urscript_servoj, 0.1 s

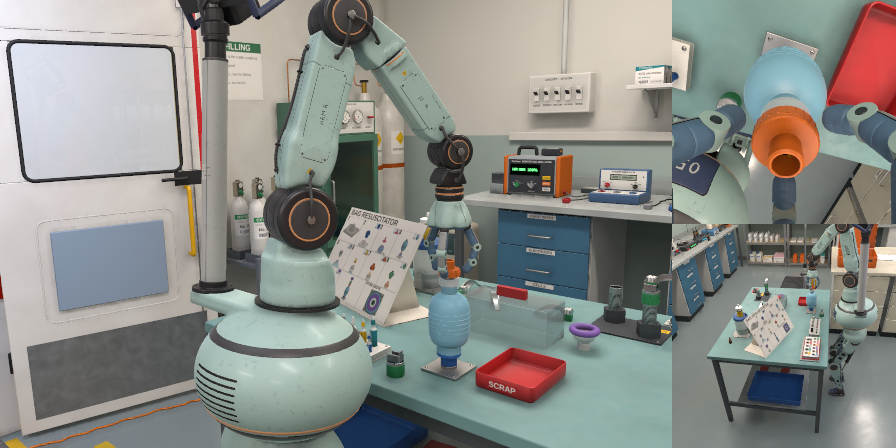R joints 24 5 134 4 37 74, 296 -135 1016, 0 0 -100, -20 -98 0, 58, tips 0 -37 146, 32 19 146, -32 19 146. Torso joints 311. Base. Camera -758 -821 1342, 71 69 -18, 69 -72 -3
servoj([0.4269, 0.0861, 2.3371, 0.0633, 0.6403, 1.2957])
rq_move(150)
set_thumb([0.000, -0.037, 0.146])
set_index([0.032, 0.019, 0.146])
set_middle([-0.032, 0.019, 0.146])
set_torso([0.311])
set_base([0.000, 0.000, 0.0000])

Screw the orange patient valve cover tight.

servoj([0.4267, 0.0865, 2.3372, 0.0628, 0.6392, 0.8498])
set_thumb([0.000, -0.038, 0.146])
